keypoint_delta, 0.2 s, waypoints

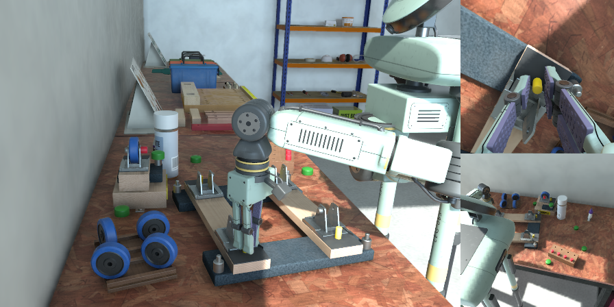R 49 434 778, 0 100 0, -67 0 -75, 19. Base. Camera 513, 1 31 95, 100 -3 0

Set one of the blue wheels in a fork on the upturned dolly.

R499479500515500517485500484 B500500500
